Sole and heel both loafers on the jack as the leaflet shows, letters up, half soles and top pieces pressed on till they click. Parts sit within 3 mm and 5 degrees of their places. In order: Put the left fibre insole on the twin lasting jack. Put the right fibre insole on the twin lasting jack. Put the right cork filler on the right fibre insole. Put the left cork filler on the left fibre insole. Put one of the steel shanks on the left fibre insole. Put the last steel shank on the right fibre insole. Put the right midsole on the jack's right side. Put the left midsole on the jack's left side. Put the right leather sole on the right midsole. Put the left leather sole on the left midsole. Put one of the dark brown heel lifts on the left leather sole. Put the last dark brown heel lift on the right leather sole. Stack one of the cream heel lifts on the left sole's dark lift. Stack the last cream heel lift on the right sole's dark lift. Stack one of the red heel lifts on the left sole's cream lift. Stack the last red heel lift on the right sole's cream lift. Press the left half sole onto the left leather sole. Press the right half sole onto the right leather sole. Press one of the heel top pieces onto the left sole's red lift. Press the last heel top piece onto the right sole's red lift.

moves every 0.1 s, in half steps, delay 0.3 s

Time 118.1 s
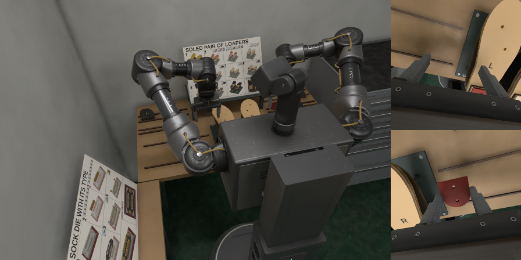C544 R584728515500600500599500515053e639639497 L497719490498600510598500518096e445629463

R498498498 L500500498
L500500498
hold
R498500500
hold
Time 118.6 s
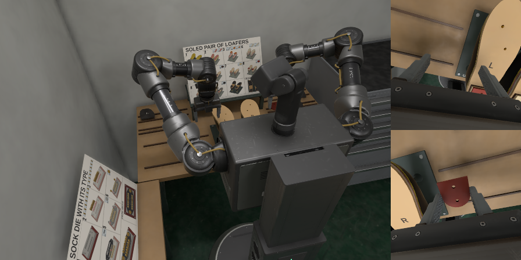C544 R584728515500600500599500515053e639638497 L497719490498599510598500518096e445629463

hold
R502500498 L502500498
R503498493 L501500494 B503500500
R501498487 L501500487 B506500500
R502500483 L502500483 B509500500
R503502477 L504500479 B511500500
